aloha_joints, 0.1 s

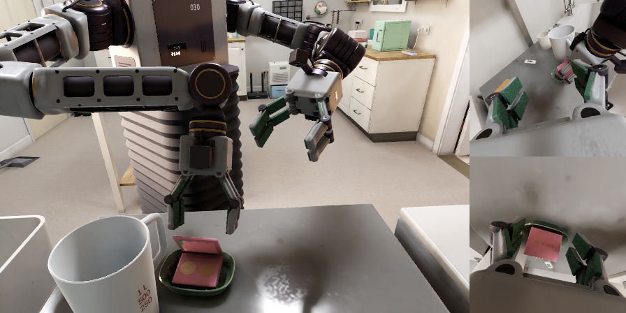R joints 67 62 -78 114 -130 95 -74, 561 -349 66, 26 -39 -88, 82 58 -1, 86. L joints 73 14 -76 76 -74 41 -41, 631 -221 194, 9 -88 -47, -100 -9 -1, 90. Torso joints 352. Camera 897 -593 393, -64 62 -44, 71 70 -5
[1.272, 0.244, -1.326, 1.330, -1.286, 0.712, -0.711, 0.80, 1.170, 1.074, -1.367, 1.987, -2.276, 1.655, -1.289, 0.77, 0.352]

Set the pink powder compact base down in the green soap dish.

[1.272, 0.244, -1.326, 1.330, -1.286, 0.712, -0.711, 0.80, 1.217, 1.073, -1.328, 2.039, -2.221, 1.742, -1.284, 0.77, 0.352]
